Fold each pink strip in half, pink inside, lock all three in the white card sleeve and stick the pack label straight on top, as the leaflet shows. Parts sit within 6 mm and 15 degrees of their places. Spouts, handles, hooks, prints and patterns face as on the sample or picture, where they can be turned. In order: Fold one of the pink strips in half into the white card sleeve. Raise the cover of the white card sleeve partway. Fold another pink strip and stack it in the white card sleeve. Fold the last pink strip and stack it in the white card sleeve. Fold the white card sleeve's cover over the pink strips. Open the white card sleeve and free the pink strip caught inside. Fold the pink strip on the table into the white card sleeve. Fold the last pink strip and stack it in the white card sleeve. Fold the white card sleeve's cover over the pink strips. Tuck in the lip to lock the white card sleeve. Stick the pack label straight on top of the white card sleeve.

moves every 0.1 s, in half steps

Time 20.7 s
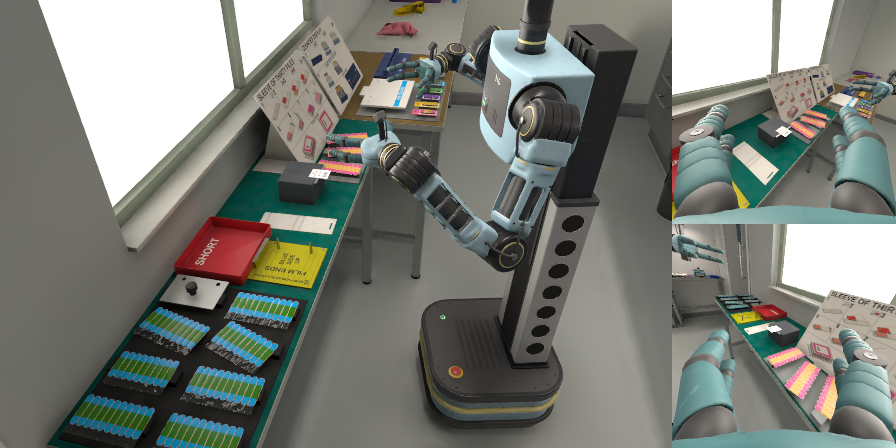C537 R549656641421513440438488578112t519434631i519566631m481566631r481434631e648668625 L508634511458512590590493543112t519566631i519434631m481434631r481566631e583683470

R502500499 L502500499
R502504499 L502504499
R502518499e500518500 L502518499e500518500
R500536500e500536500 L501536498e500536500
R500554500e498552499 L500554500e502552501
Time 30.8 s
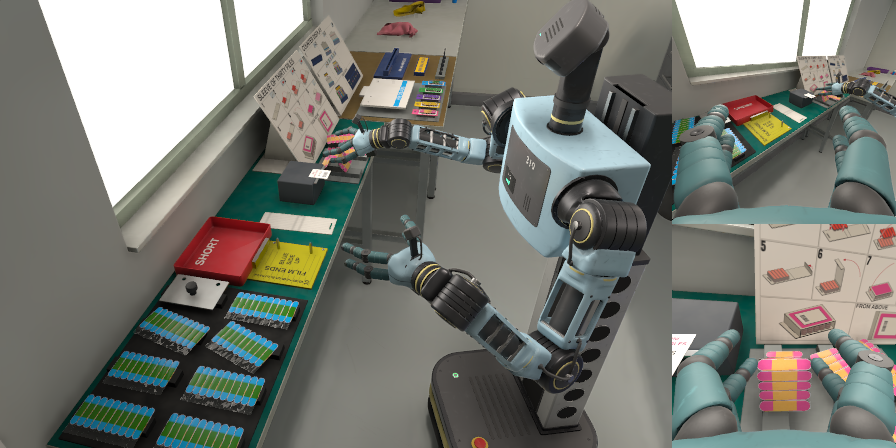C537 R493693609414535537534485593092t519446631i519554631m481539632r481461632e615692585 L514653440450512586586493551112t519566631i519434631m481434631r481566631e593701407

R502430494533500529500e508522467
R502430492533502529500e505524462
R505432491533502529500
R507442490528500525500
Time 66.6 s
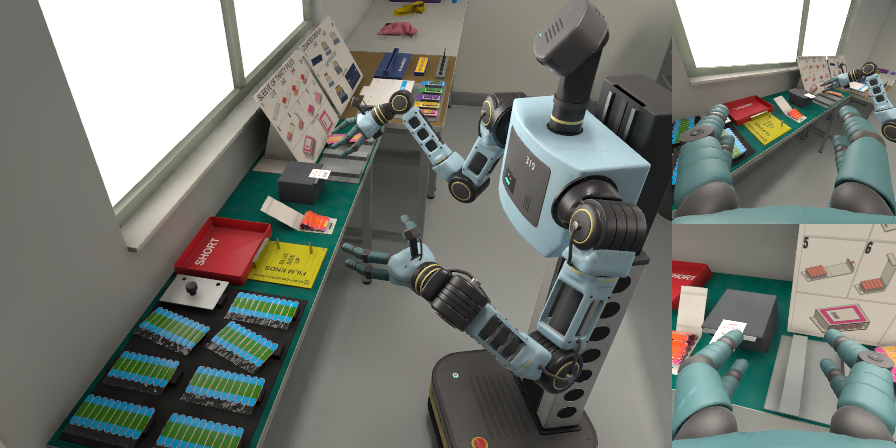C537 R498686605418558503504500600084t519450631i519550631m481550631r481450631e589703566 L514653440450512586586493551112t519566631i519434631m481434631r481566631e593702407

R539498633500494500500
R537502633500494500500
R533508633501494502500
R531512633502494501500
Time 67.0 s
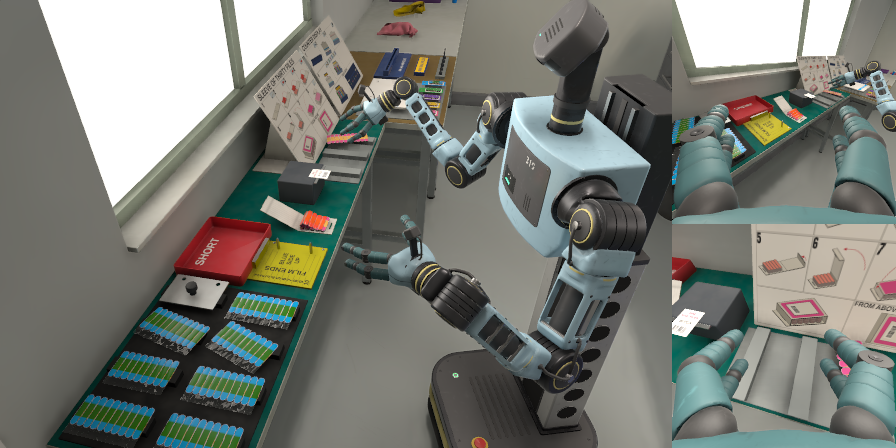C537 R503687628418557499499501600084t519450631i519550631m481550631r481450631e589698577 L514653440450512586586493551112t519566631i519434631m481434631r481566631e593702407

R529516632502494501500
R527518632
R527518625500496500500
R524518614501496498500
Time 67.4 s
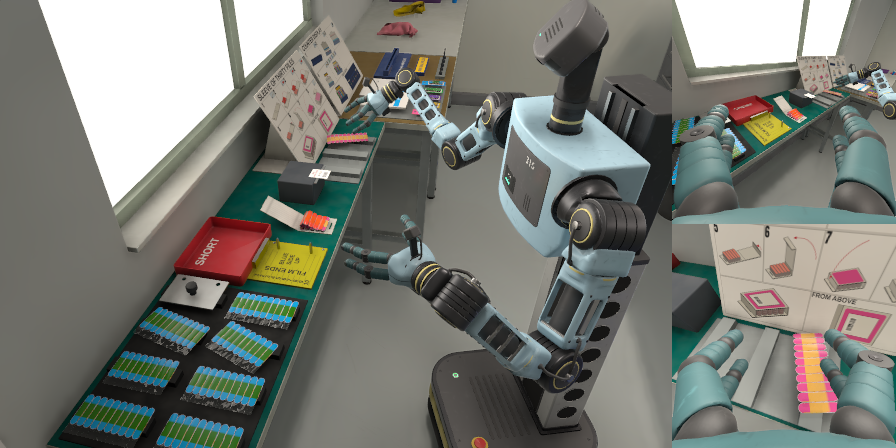C537 R508690650418557496496501600084t519450631i519550631m481550631r481450631e587689589 L514653441450512586586493551112t519566631i519434631m481434631r481566631e593702407

R521514590502496499500
R514508563
R508504534
R504502514
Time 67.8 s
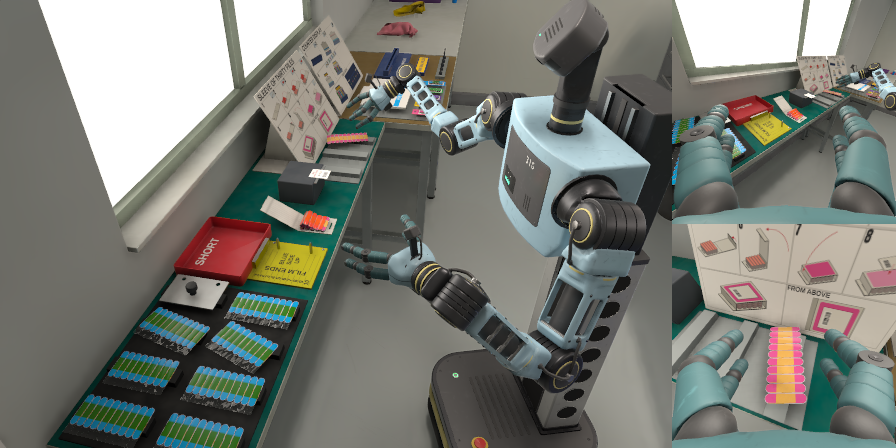C537 R510691660418557495494500600084t519450631i519550631m481550631r481450631e586681596 L514653441450512586586493551112t519566631i519434631m481434631r481566631e593702407

hold
hold
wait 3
R501498496
hold
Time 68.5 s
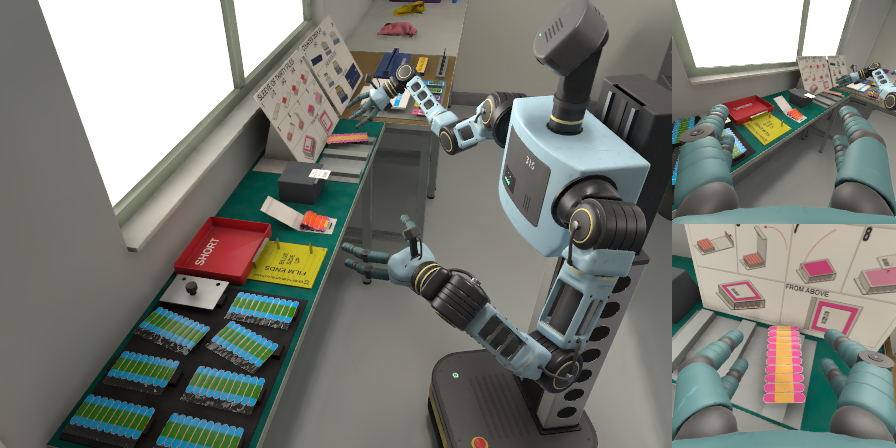C537 R510691660418557495494500600084t519450631i519550631m481550631r481450631e586681596 L514653441450512586586493551112t519566631i519434631m481434631r481566631e593702407

hold
hold
hold
Re526494512
R502498499e546486520
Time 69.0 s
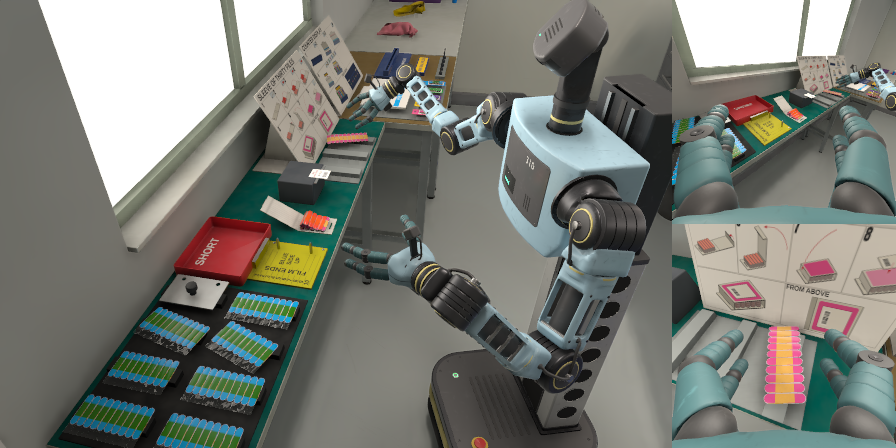C537 R510692660418558495494500600084t519450631i519550631m481550631r481450631e587681597 L514653441450512586586493551112t519566631i519434631m481434631r481566631e593702407

Re561478527
Re562470529
Re560464529
Re556460530
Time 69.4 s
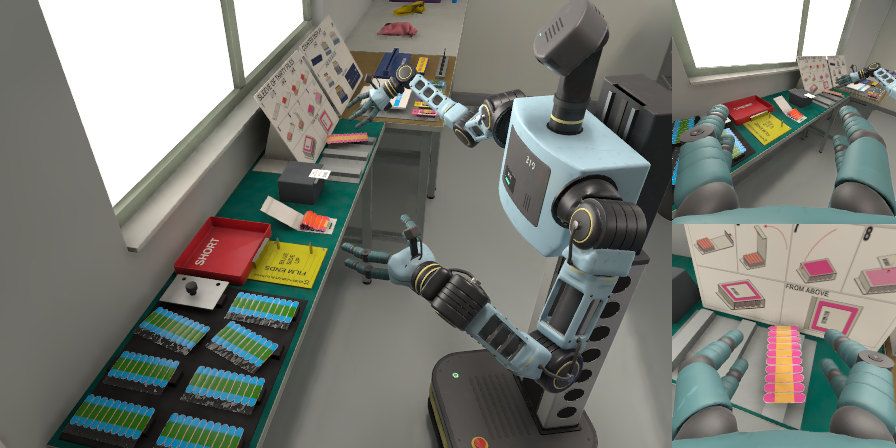C537 R510692660418558496494500600084t519450631i519550631m481550631r481450631e597677601 L514653441450512586586493551112t519566631i519434631m481434631r481566631e593701407

Re545462524
hold
hold
hold
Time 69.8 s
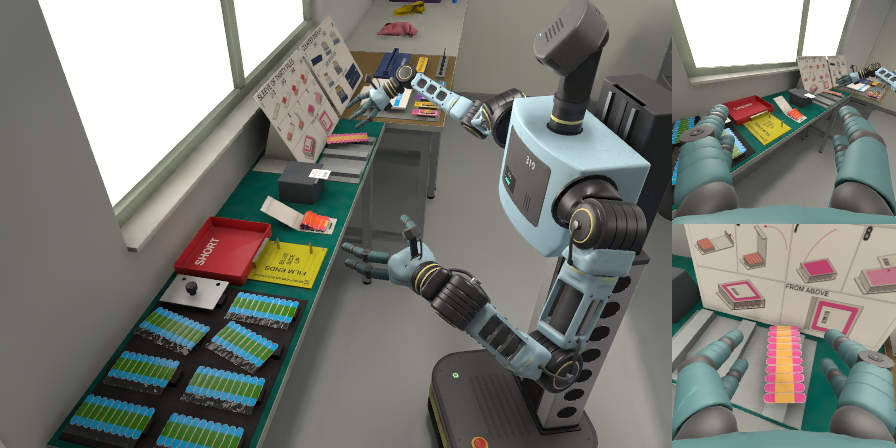C537 R510692660418558495494500600084t519450631i519550631m481550631r481450631e602672604 L514653441450512586586493551112t519566631i519434631m481434631r481566631e593702407

hold
hold
R497508497
R490522497
R480544496
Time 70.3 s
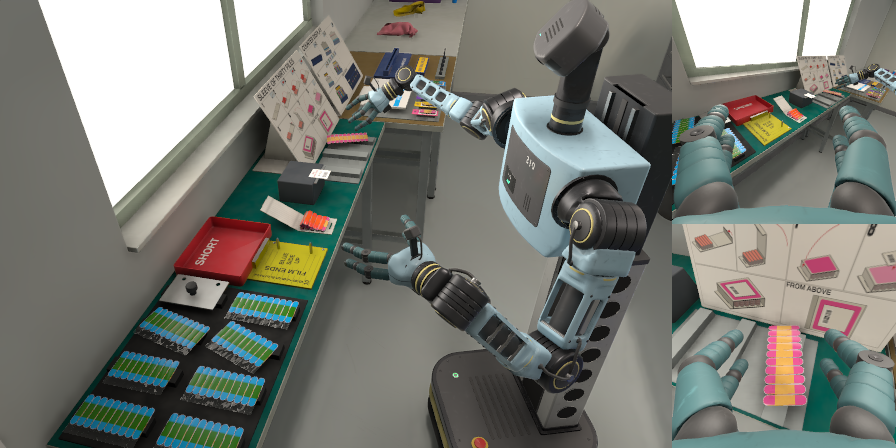C537 R508694660418557495494500600084t519450631i519550631m481550631r481450631e602673604 L514653441450512586586493551112t519566631i519434631m481434631r481566631e593702407

R474558496
R474564496
R480560496500500500500
R489548497
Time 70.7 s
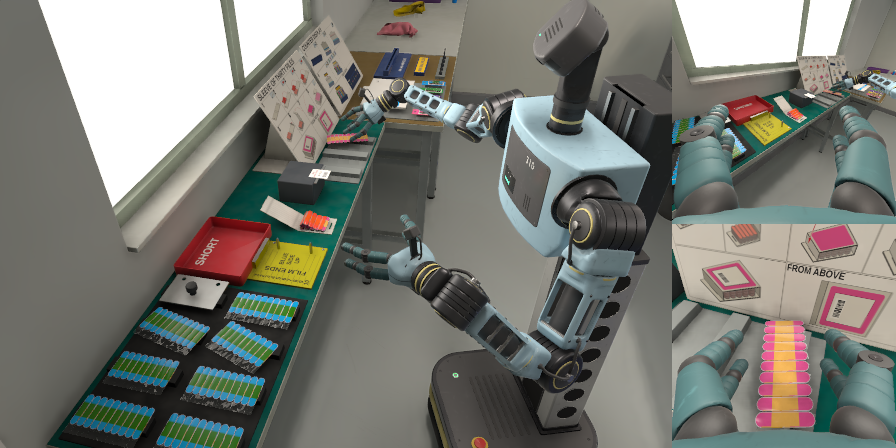C537 R504704660418557495494500600084t519450631i519550631m481550631r481450631e598674603 L514653441450512586586493551112t519566631i519434631m481434631r481566631e593702407

R494534498
R497518497
R499508498
hold
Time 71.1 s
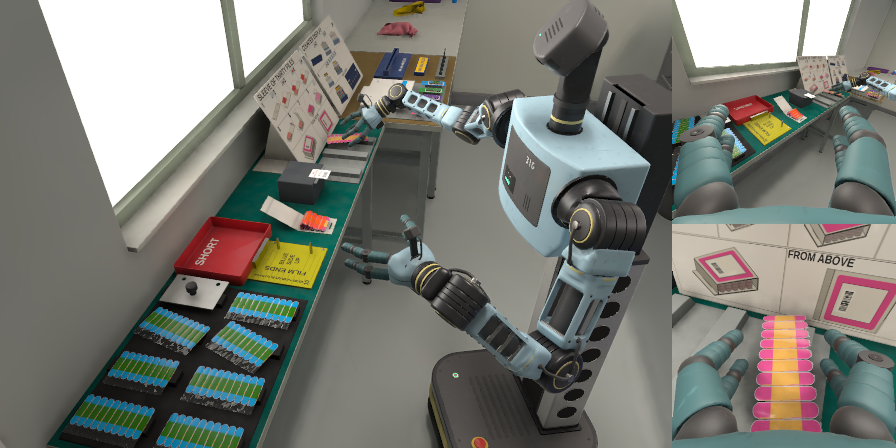C537 R503708660418557495494500600084t519450631i519550631m481550631r481450631e596675602 L514653441450512586586493551112t519566631i519434631m481434631r481566631e593702407

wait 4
R502496499
hold
hold
R502496499t500496500i500502500m500494501r500506501
hold
Ri500502500
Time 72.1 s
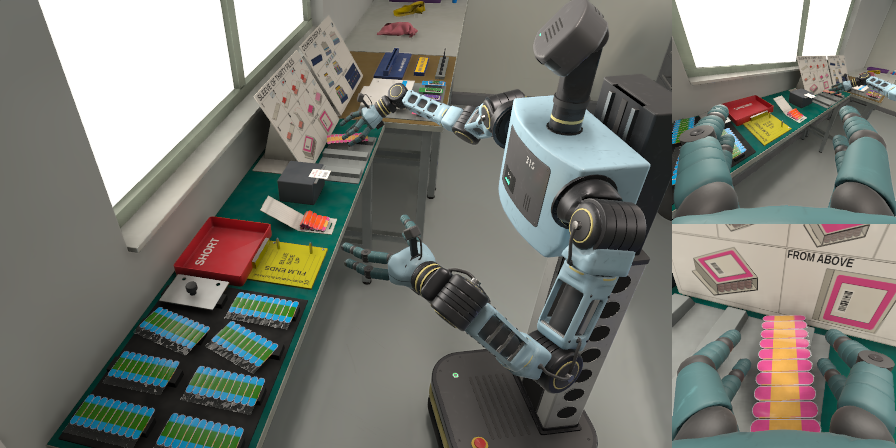C537 R503708660418558495494500600089t519447631i519551631m481546631r481454632e596675602 L514653441450512586586493551112t519566631i519434631m481434631r481566631e593702407

Ri500502500m500494500r500506500
Ri500502500m500494500r500506500
Rm500494500r500506500
Ri500502500m500494500r500506500
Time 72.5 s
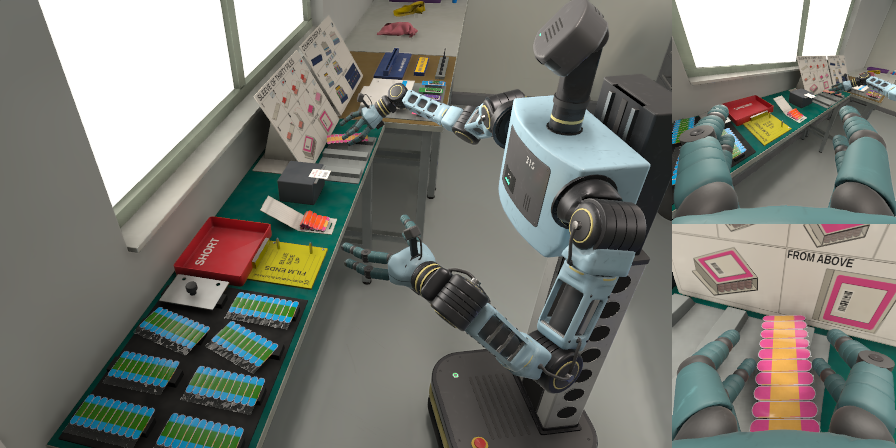C537 R503708660418558495494500600091t519446631i519553631m481540631r481460632e596675602 L514653441450512586586493551112t519566631i519434631m481434631r481566631e593702407

Rm500494500r500506500
Rm500494500r500506500
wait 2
R502482499505506506500
R503464497510514509500e538514491
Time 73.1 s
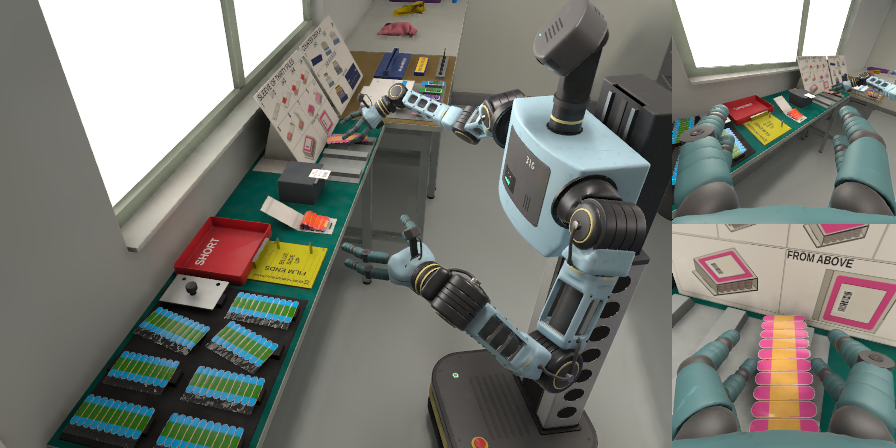C537 R503707660418557496495500600092t519446631i519554631m481539632r481461632e596676602 L514653441450512586586493551112t519566631i519434631m481434631r481566631e593702407

R504444495516524515500
R505434491521530519500
R505430485523532522500
R503434476525534522500
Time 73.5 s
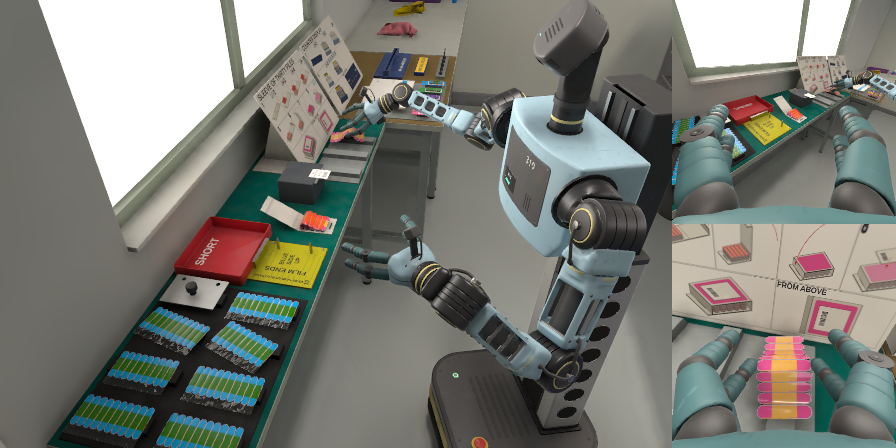C537 R503698659414549515511489599092t519446631i519554631m481539632r481461632e606680599 L514653441450512586586493551112t519566631i519434631m481434631r481566631e593701407

R499444462525534522500
R495452446525534522500
R493460433524532524500
R491464426524532524500
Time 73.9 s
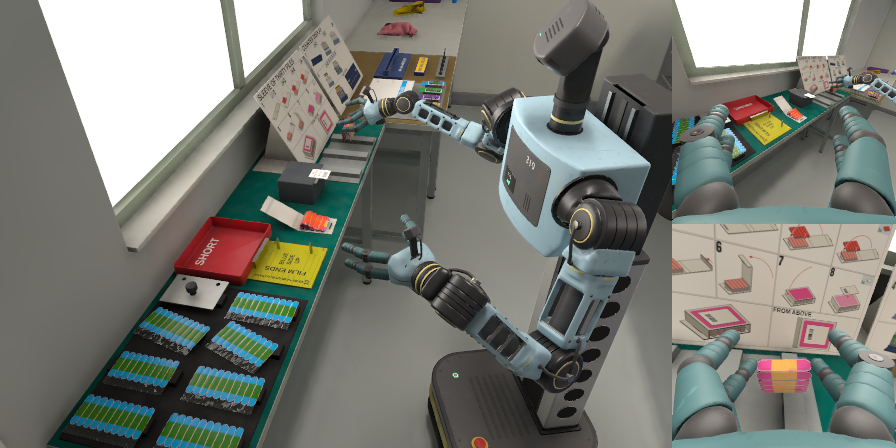C537 R503690652414535538532478592092t519446631i519554631m481539632r481461632e612688590 L514653441450512586586493551112t519566631i519434631m481434631r481566631e593701407

R488468423524532524500
R488468423525534522500
R488470423525534522500
R489470426523534522500
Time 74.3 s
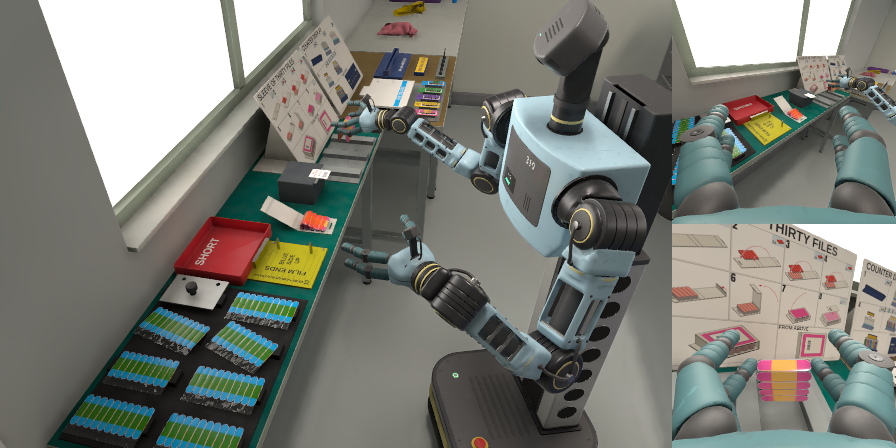C537 R501684640420517557552471581092t519446631i519554631m481539632r481461632e605702570 L514653441450512586586493551112t519566631i519434631m481434631r481566631e593701407

R488476436519528518500
R490480449517522513500
R495488469510514507500
hold
